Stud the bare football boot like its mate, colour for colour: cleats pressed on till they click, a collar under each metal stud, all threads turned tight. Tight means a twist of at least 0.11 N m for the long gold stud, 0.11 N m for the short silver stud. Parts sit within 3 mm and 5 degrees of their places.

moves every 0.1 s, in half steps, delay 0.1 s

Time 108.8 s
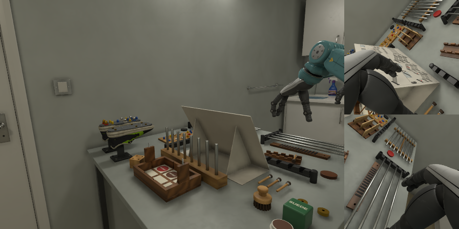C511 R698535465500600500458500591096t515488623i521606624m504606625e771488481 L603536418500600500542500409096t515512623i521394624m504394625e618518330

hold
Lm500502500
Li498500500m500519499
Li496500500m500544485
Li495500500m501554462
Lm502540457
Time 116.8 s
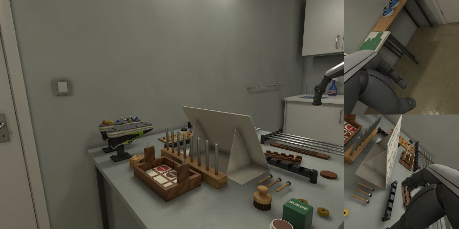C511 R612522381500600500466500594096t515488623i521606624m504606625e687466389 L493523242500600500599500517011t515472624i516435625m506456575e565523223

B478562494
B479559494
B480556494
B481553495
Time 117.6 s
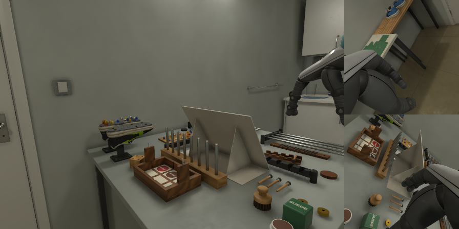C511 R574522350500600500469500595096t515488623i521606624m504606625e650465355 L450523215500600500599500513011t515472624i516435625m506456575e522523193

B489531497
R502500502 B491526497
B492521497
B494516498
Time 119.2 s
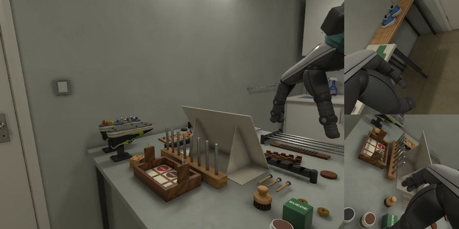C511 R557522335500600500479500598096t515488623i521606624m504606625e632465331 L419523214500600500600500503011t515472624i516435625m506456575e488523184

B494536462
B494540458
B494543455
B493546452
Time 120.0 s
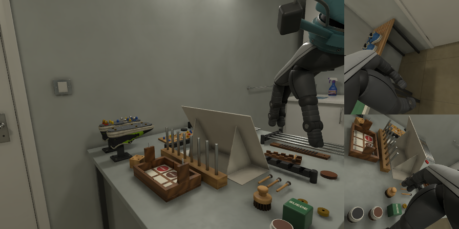C511 R549522326500600500506500600096t515488623i521606624m504606625e620466303 L383523247500600500597500476011t515472624i516435625m506456575e441523200

B492559439
B492561436
B492564434
B491566432
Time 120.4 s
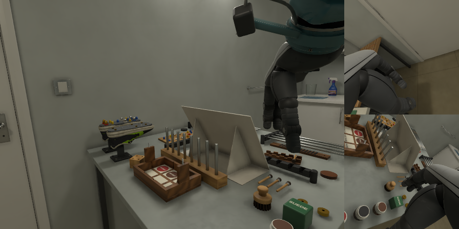C511 R541522322500600500525500597096t515488623i521606624m504606625e607466286 L364523275500600500591500458011t515472624i516435625m506456575e413523218

B491567430
B491569428
B492570427
B491571426
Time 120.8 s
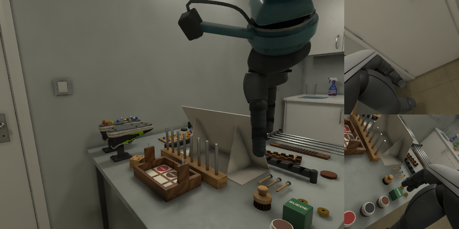C511 R532522319500600500545500589096t515488623i521606624m504606625e589466270 L349523311500600500580500440011t515472624i516435625m506456575e384523245

B491572425
B491574424
B491574423
B491574423
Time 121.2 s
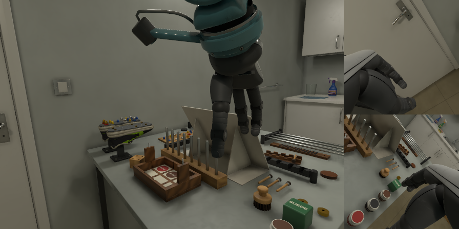C511 R522522318500600500564500577096t515488623i521606624m504606625e566466257 L342523352500600500564500423011t515472624i516435625m506456575e361523280

B491575423
B491575423
B491574422
B491574423
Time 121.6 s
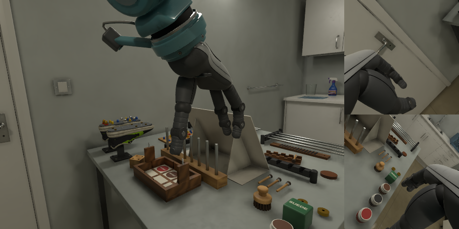C511 R512522320500600500581500559096t515488623i521606624m504606625e540466250 L344523395500600500544500410011t515472624i516435625m506456575e346523320

B491574423
B491573424
B491572425
B491571426
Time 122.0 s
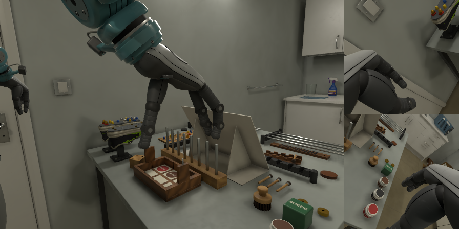C511 R502522324500600500592500539096t515488623i521606624m504606625e513466249 L357523436500600500522500402011t515472624i516435625m506456575e341523363

B491570428
B491569429
B492567431
B492565432
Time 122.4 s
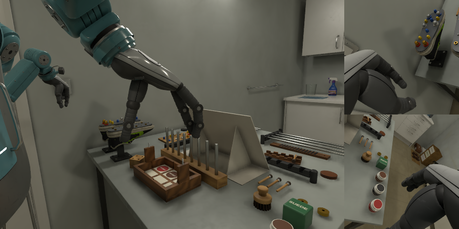C511 R494522329500600500598500517096t515488623i521606624m504606625e488466254 L377523471500600500499500400011t515472624i516435625m506456575e346523404

B492563434
B492561437
B492558439
B492556441
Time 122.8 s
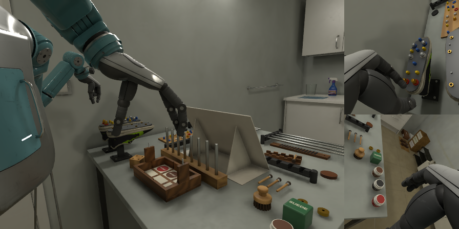C511 R488522336500600500600500497096t515488623i521606624m504606625e467466264 L403523498500600500479500402011t515472624i516435625m506456575e358523439

B492554444
B492551447
B493548450
B493545453
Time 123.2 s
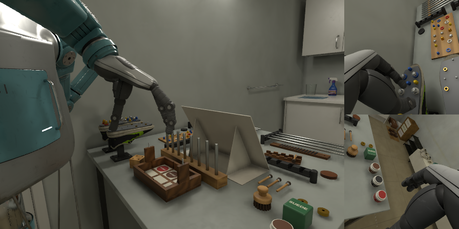C511 R484522343500600500598500480096t515488623i521606624m504606625e451466275 L428523517500600500463500407011t515472624i516435625m506456575e373523466

B494542456
B494539459
B494536463
B495532467
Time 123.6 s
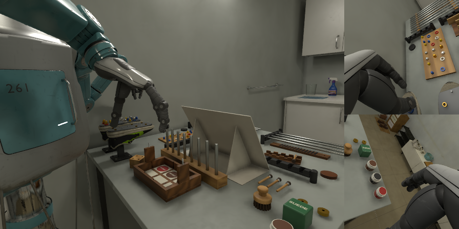C511 R481522348500600500594500467096t515488623i521606624m504606625e440465285 L450523529500600500450500413011t515472624i516435625m506456575e389523485

B495529470
B496525473
B496522477
B497518481
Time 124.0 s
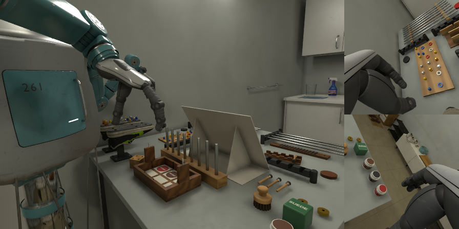C511 R480522352500600500591500458096t515488623i521606624m504606625e433465294 L466523535500600500442500418011t515472624i516435625m506456575e401523498

B497515485
B498511489
B499507493
B499503496
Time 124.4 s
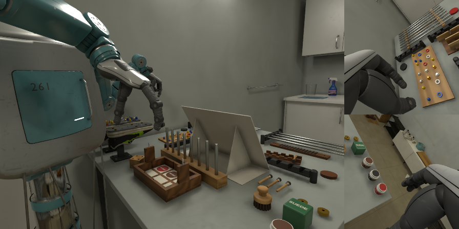C511 R480522354500600500588500453096t515488623i521606624m504606625e429465298 L475523538500600500438500421011t515472624i516435625m506456575e408523503

hold
hold
hold
hold
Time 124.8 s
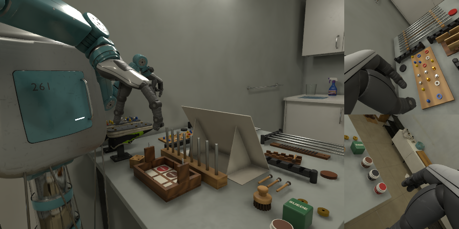C511 R480522354500600500588500453096t515488623i521606624m504606625e429465299 L476523538500600500438500422011t515472624i516435625m506456575e409523504

hold
hold
L505514516e488492505
L513532533500496500500e481486508
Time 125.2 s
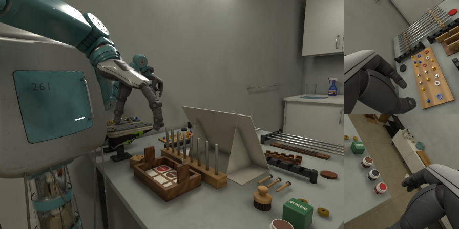C511 R480522354500600500588500453096t515488623i521606624m504606625e429465299 L476523538500600500438500422011t515472624i516435625m506456575e409524504

L518558543500490500500e488496497
L520576547500486500500
L520592548500482500500
L522598550500480500500
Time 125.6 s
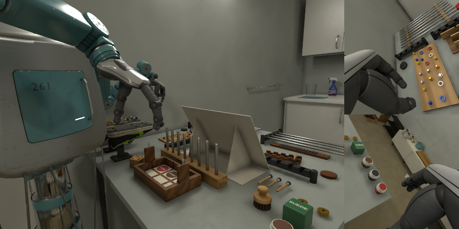C511 R480522354500600500588500453096t515488623i521606624m504606625e429465299 L479534546500600500442500418011t515472624i516435625m506456575e407523504

L522600548502478498500
L522600548502478498500
L520600548502478500500
L520598548502478500500
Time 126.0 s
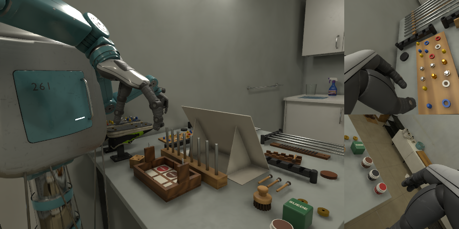C511 R480522354500600500588500453096t515488623i521606624m504606625e429465299 L483555556500600500456500410011t515472624i516435625m506456575e412528500

L522598550500478500500
L522598550500478498500
L522592546502480498500
L520582543502484500500
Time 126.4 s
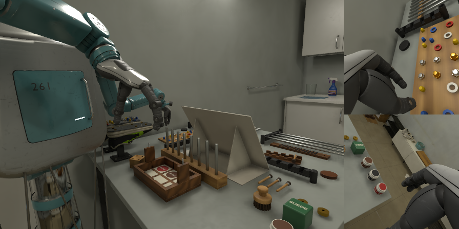C511 R480522354500600500588500453096t515488623i521606624m504606625e429465299 L487575567500600499470499405011t515472624i516435625m506456575e422531499

L517562541502490500500
L515544535
L510524521
hold
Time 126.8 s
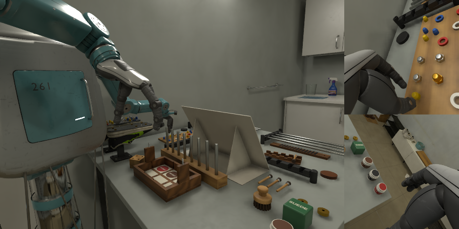C511 R480522354500600500588500453096t515488623i521606624m504606625e429465299 L491589575500600499478499403011t515472624i516435625m506456575e434529501

hold
hold
hold
L498510500
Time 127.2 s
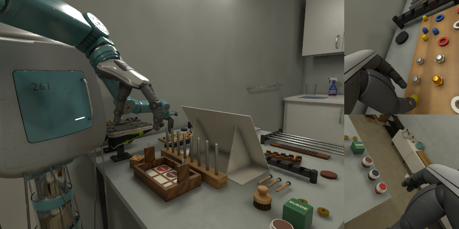C511 R480522354500600500588500453096t515488623i521606624m504606625e429465299 L491590576500600500478500403011t515472624i516435625m506456575e435529501

L498520498
L498524498
L500522500
L500518502
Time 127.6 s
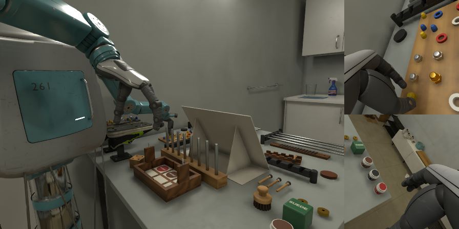C511 R480522354500600500588500453096t515488623i521606624m504606625e429465299 L491593576500600500478500403011t515472624i516435625m506456575e436529501

L500516500
L500510500
L500506500
L500506500
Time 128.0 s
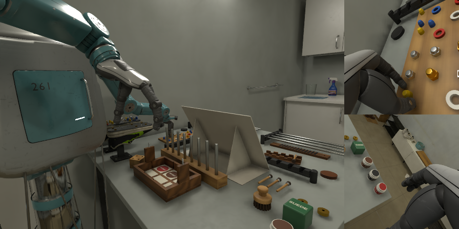C511 R480522354500600500588500453096t515488623i521606624m504606625e429465299 L491596576500600500478500403011t515472624i516435625m506456575e437529500

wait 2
Lt500496500i500501500
Lt500494500i500503500
hold
Lt501494500i500503501
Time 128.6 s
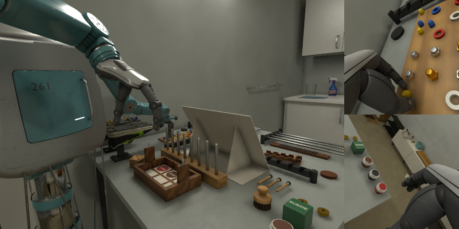C511 R480522354500600500588500453096t515488623i521606624m504606625e429465299 L491596576500600500478500403009t515471625i516437625m506456575e438528501

Lt501493500i500503501
Li500505500
Lt500493499i500507499
Lt500496499i500504499
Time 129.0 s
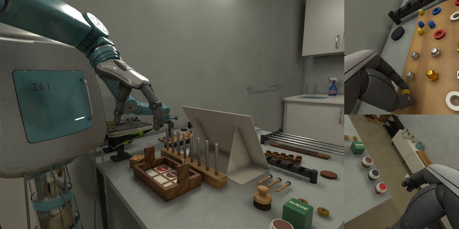C511 R480522354500600500588500453096t515488623i521606624m504606625e429465299 L491596576500600500478500403003t515466625i515440626m506456575e438528501

Lt500491497i501507498m500500498
Lt501486495i502512496m500500497
Lt501484495i502513495m500500497
Lt502486495m500500497
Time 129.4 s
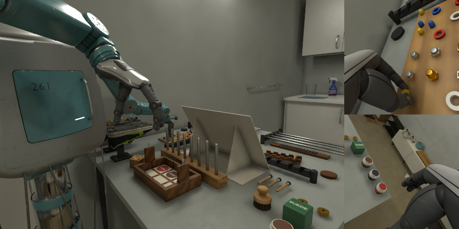C511 R480522354500600500588500453096t515488623i521606624m504606625e429465299 L491596576500600500478500403001t515464625i516441626m506456573e438528501

Lm500500497
Lm500500497
hold
Lm500500497
L498504498
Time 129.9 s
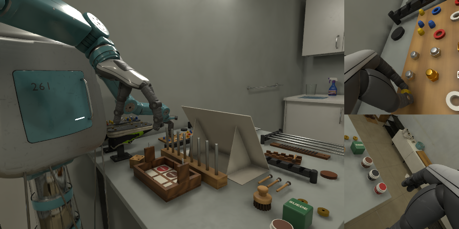C511 R480522354500600500588500453096t515488623i521606624m504606625e429465299 L491596576500600500478500403000t515464624i516441625m506456569e438529501

L498498498
L498492498m500500497
L500484500
L498472498
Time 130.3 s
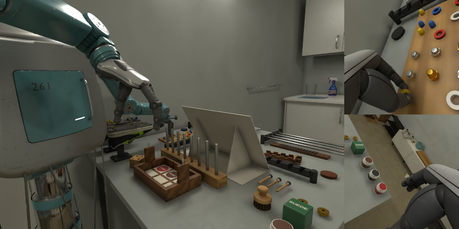C511 R480522354500600500588500453096t515488623i521606624m504606625e429465299 L491595576500600500478500403000t515464624i516441625m506456565e437529500

L496458494m500499498
L491444485500502500500
L483430469500508500500e442506497
L476418458500514500500e428504498
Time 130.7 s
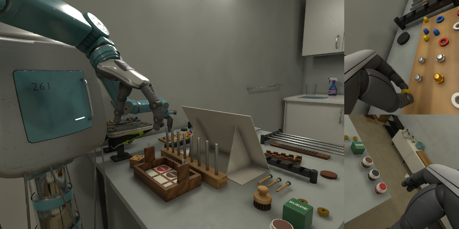C511 R480522354500600500588500453096t515488623i521606624m504606625e429465299 L490586573500600500477500403001t515464624i516441625m506455563e432530500

L472412452498518500500
L472410450498520500500
L472408450498522500500
L470408448500522500500
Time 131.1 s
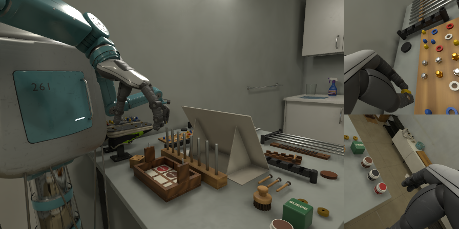C511 R480522354500600500588500453096t515488623i521606624m504606625e429466299 L484567563500600500464501407001t515464624i516441625m506455563e417530499

L470410448498520500500
L472416448498518502500
L474422452498518502500
L476438458498514500500
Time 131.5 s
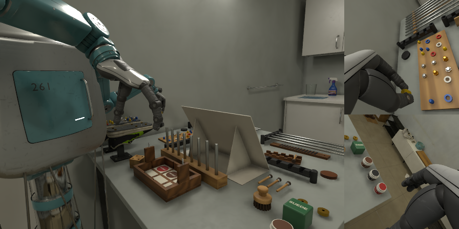C511 R480522354500600500588500453096t515488623i521606624m504606625e429465299 L478549553500600500451500413001t515464624i516441625m506455563e407527499

L479460462
L484480473
L493494487
hold
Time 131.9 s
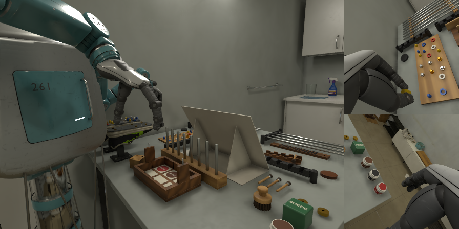C511 R480522354500600500588500453096t515488623i521606624m504606625e429466299 L474541546500600500447500415001t515464624i516441625m506455563e402526498

hold
hold
B500499500
B500493502
B500481506
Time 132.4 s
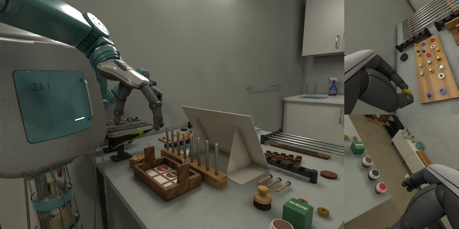C511 R480522354500600500588500453096t515488623i521606624m504606625e429466299 L474542545500600499447500415001t515464624i516441625m506455563e402526498

B501466510
B502454513
B502446516
B502441517
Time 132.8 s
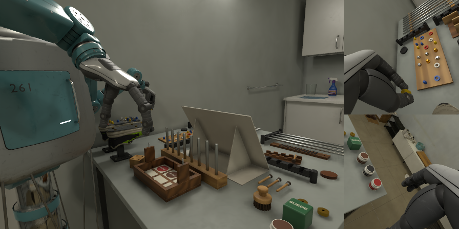C511 R474522343500600500590500456096t515488623i521606624m504606625e426465288 L462541534500600499450500413001t515464624i516441625m506455563e393526487

B502440518
B502442517
B501447516
B501455513
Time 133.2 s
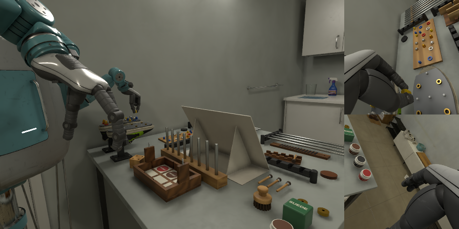C511 R466522324500600500592500461096t515488623i521606624m504606625e421465267 L444541514500600500455500411001t515464624i516441625m506455563e378526463

B501466510
B501479506
hold
hold
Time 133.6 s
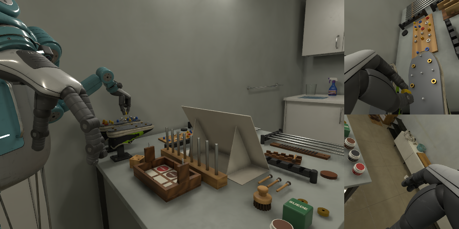C511 R462522313500600500593500463096t515488623i521606624m504606625e418466253 L435541503500600500457500410001t515464624i516441625m506455563e369526449

hold
hold
hold
hold
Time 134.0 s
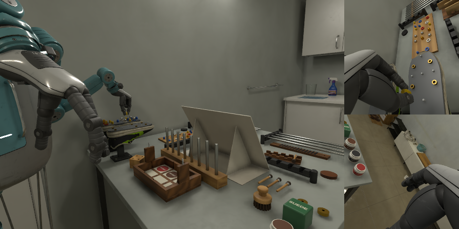C511 R462522315500600500593500463096t515488623i521606624m504606625e418466254 L435541504500600500457500410001t515464624i516441625m506455563e369526449

hold
L500502498
L493508487500502500500
L486516473500506500500
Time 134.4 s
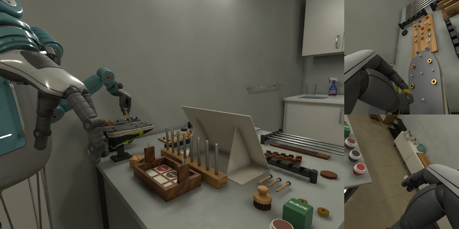C511 R462522315500600500593500463096t515488623i521606624m504606625e418466254 L435542504500600500457500410001t515464624i516441625m506455563e369526449

L481526461500510500500
L481534459500512500500
L486538473
L495536488500504500500
